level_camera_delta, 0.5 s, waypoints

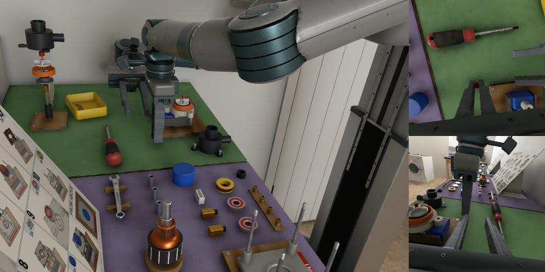R -141 426 884, 29 34 -90, -95 0 -30, 40. L -77 458 812, 0 100 0, -30 0 95, 12. Base. Camera 484, 5 48 88, 100 -10 0

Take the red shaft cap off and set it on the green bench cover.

R500500500500500500500 L499514497501500501516 B500500500
